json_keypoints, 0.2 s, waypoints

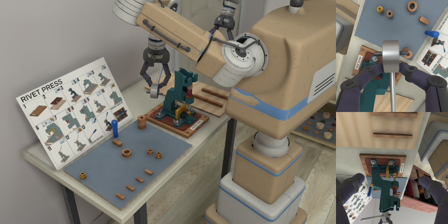R 416 -162 262, -8 45 -89, -99 -17 0, 89, tips 0 -53 146, 0 53 146. L 374 235 257, 5 1 -100, 80 60 5, 18, tips 0 17 145, 0 -18 146. Base. Camera -429 935 853, 60 -57 -56, -69 -72 0
{"right": {"points": [425.3, -215.8, 368.6, 470.0, -153.1, 261.5, 362.0, -171.4, 261.7], "thumb": [0.0, -53.4, 145.8], "index": [0.0, 52.6, 146.5]}, "left": {"points": [367.8, 233.0, 377.2, 389.3, 245.9, 258.3, 359.1, 223.1, 256.4], "thumb": [0.0, 16.9, 145.0], "index": [0.0, -17.6, 145.9]}, "base": [0.0, 0.0, 0.000]}

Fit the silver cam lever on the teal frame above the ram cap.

{"right": {"points": [425.2, -216.0, 368.5, 470.1, -153.2, 261.4, 361.8, -171.6, 261.5], "index": [0.0, 53.0, 146.4]}, "left": {"points": [363.8, 206.4, 396.7, 380.7, 214.1, 277.6, 365.7, 196.4, 276.5], "thumb": [0.0, -11.7, 128.7], "index": [0.0, 25.9, 117.2]}, "base": [0.2, 0.0, 0.000]}
